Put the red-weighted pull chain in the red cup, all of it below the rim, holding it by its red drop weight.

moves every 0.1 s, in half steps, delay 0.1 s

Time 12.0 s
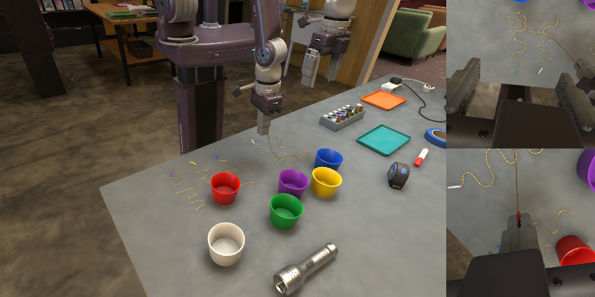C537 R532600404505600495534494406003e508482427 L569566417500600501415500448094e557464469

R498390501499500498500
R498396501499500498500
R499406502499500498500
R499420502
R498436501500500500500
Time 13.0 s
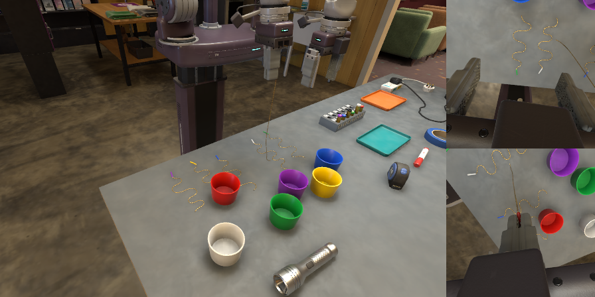C537 R532559404509599492534490406003e489457445 L569566417500600501415500448094e557464468

R481450480498500499500
R473442470496500501500
R465436461494502500500
R456440455494502500500
R449446444
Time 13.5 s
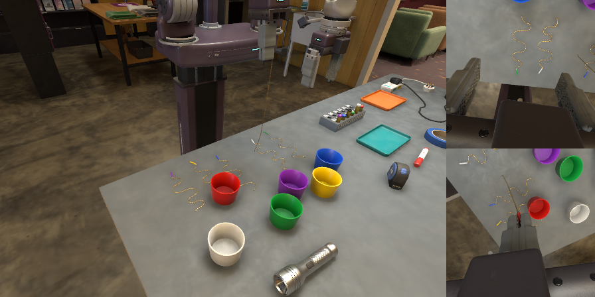C537 R526546397510599490533487407003e481453448 L569566417500600501415500448094e557464468

R443460437495500503500
R440476432493500504500
R440488432491500504500
R443496437493502502500
R450500447495502503500
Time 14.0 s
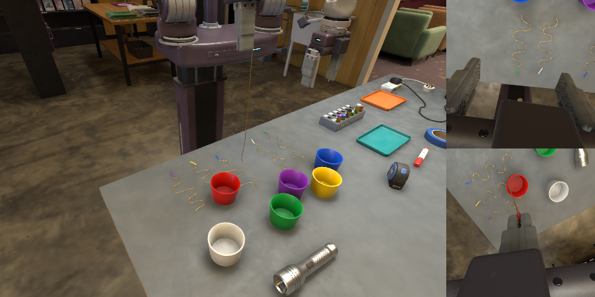C537 R510536377509598484534482407003e476452445 L569566417500600501415500448094e557464468

R460498456495500503500
R468498464495500503500
R474500472
R484500483496500501500
R490498491
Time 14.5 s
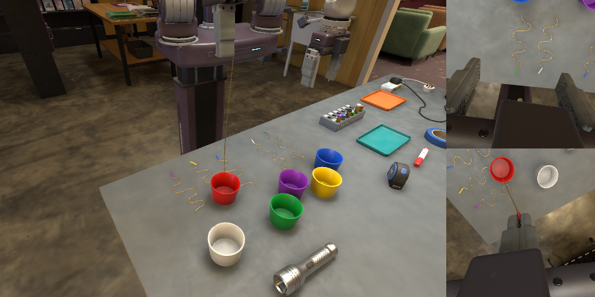C537 R500536366508598482533480408003e475453439 L569566417500600501415500448094e557464469

hold
hold
hold
hold
hold
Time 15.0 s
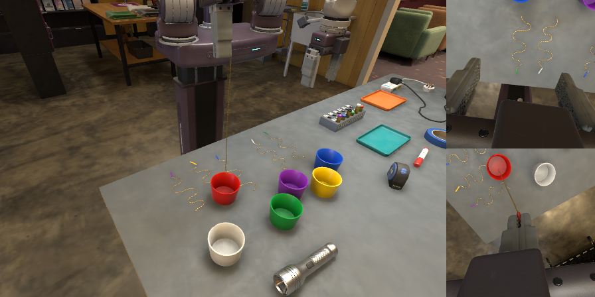C537 R500536365507598480533479408003e475454438 L569566417500600501415500448094e557464468

R501500504
hold
hold
hold
hold
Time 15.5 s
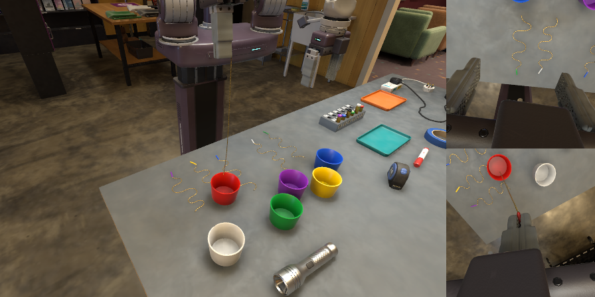C537 R500536366507598481533479408003e475454438 L569566417500600501415500448094e557464468

R501508502
R501522502502500501500
R499544502504500501500
R499564502504500501500
R500578500504500501500
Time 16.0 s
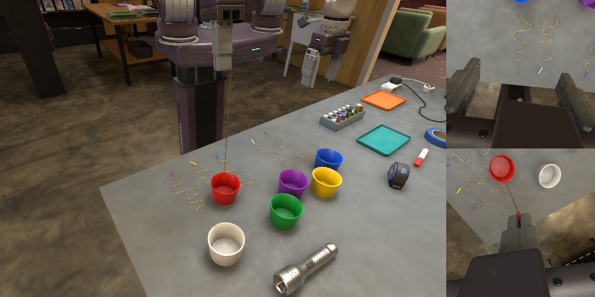C537 R500544366507598483534482408003e476455436 L569566417500600501415500448094e557464468

R499584502504500501500
R499584502503500503500
R501586502505500504500
R501586502506500502500
R501586502504500501500
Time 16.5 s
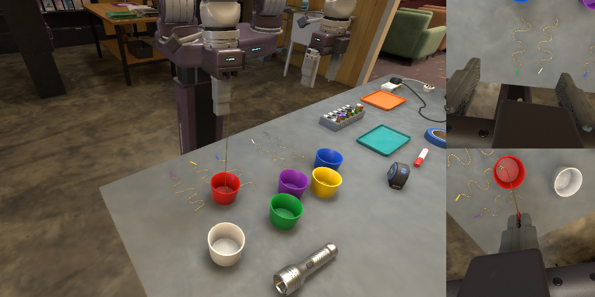C537 R500568366504599489534488407003e480464424 L569566417500600501415500448094e557464469

R503586503504500501500
R505584504506500502500
R507586504507500504500
R507586504507500504500
R507580504506500502500
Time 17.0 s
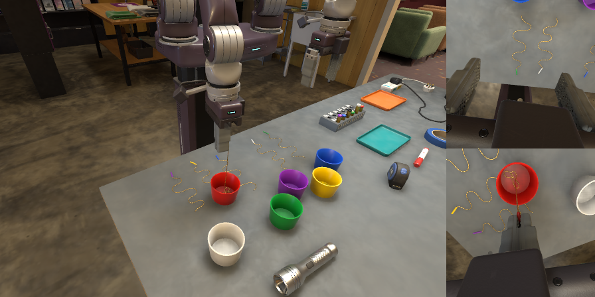C537 R501593366501600496534496406003e485478411 L569566417500600501415500448094e557464469

R505568504506500502500
R503548503
R503528503502500501500
R501512502
hold
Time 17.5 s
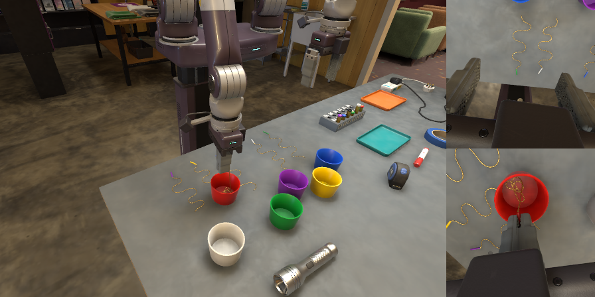C537 R502607367500600501534501406003e488491404 L569566417500600501415500448094e557464469

R501498502
hold
hold
R501506502
R504518501
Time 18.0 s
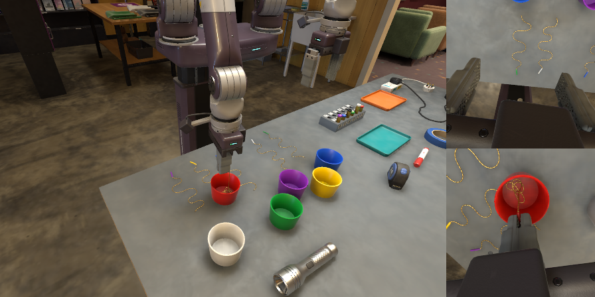C537 R502608367500600500534500406003e489492404 L569566417500600501415500448094e557464469

R506534502
R506548502
R504550501
R501546502
R501542502
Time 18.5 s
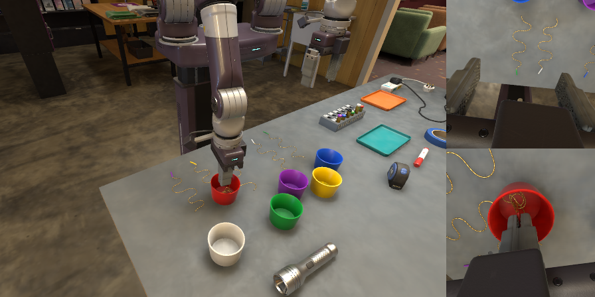C537 R503619367500600501534501406003e491501401 L569566417500600501415500448094e557464469

R499538502
R499528502
R499518502
hold
hold
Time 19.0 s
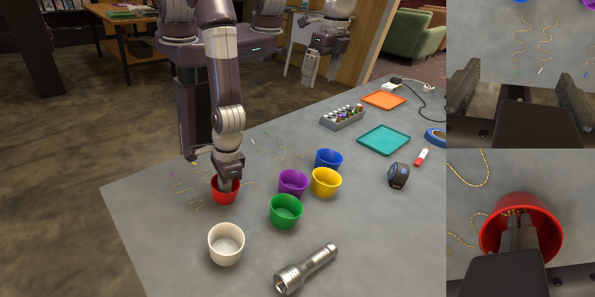C537 R503628367500600501534500406003e491509399 L569566417500600501415500448094e557464469

hold
hold
R499500502500500500511
hold
hold
hold
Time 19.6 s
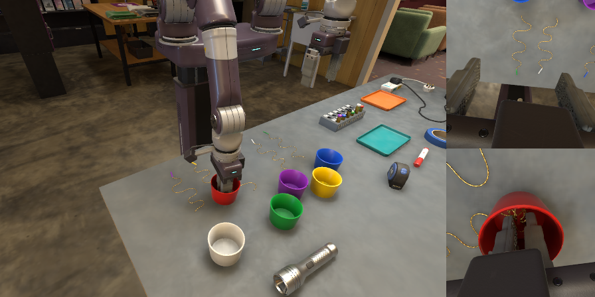C537 R503628367500600500534500406014e491509398 L569566417500600501415500448094e557464469

R501496502
R501486502
R499474502
R499456504
R499438504
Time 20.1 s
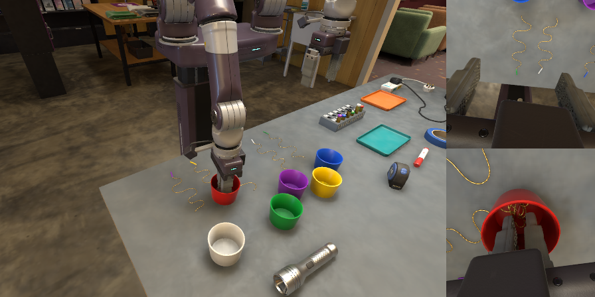C537 R503624367500600500534500406014e491507399 L569566417500600501415500448094e557464469

R499418502
R499406502
R499404504
R499408504
R499430502
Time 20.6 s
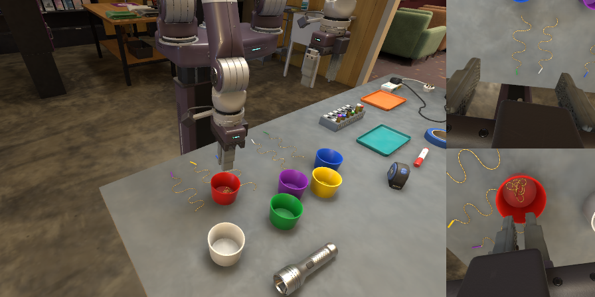C537 R503601367500600500534500406014e489489405 L569566417500600501415500448094e557464469

R501456502
R501478502
hold
R499498502
hold
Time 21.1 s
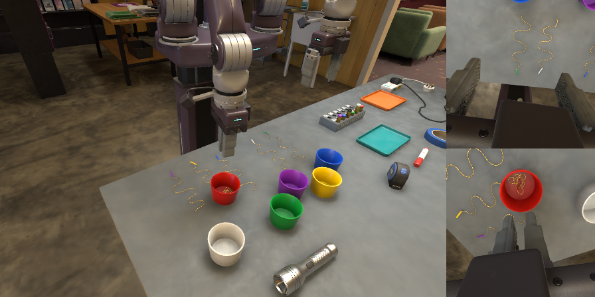C537 R503593367500600500534500406014e487482409 L569566417500600501415500448094e557464469

hold
hold
hold
hold
hold
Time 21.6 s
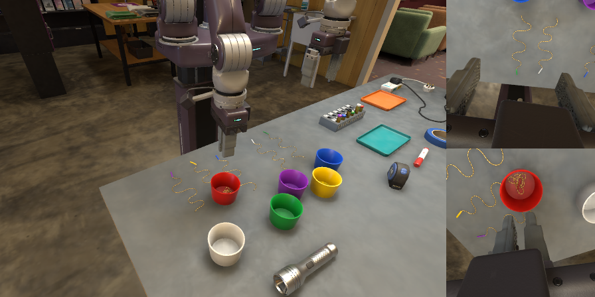C537 R503593367500600501534500406014e487482409 L569566417500600501415500448094e557464469

hold
hold
hold
hold
hold
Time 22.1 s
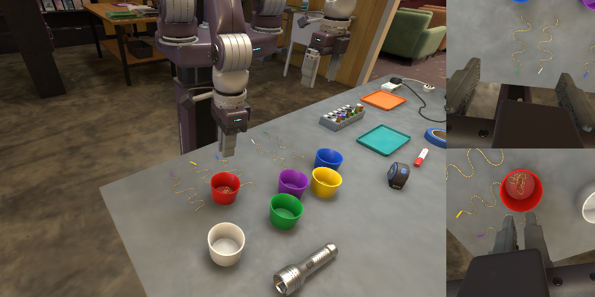C537 R503593367500600501534500406014e487482409 L569566417500600501415500448094e557464469

done
